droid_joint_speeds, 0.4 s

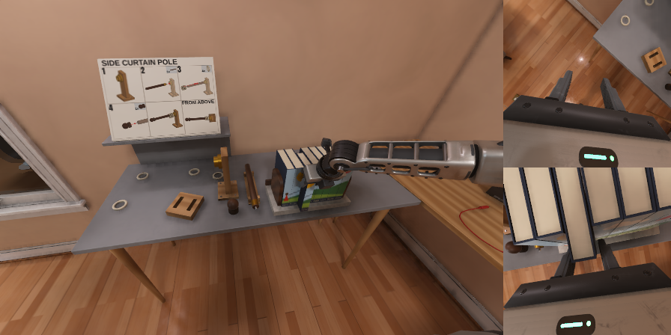R joints 88 70 -107 108 -123 54 59, 498 -354 946, 50 -7 -86, -13 -99 0, 41. L joints 122 102 -103 138 74 -90 -126, 343 398 1103, 47 17 -87, 34 -94 0, 54. Torso joints 471. Base. Head -17 37. Camera 123 -26 1358, 76 -24 -60, -30 -96 0

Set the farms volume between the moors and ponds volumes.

[0.04, 0.15, -0.13, 0.28, -0.20, 0.02, 0.19, 0.63, 0.00, -0.01, 0.00, -0.01, 0.00, 0.00, 0.00, 0.51, -0.002, 0.000, 0.000, 0.000, 0.00, 0.00]
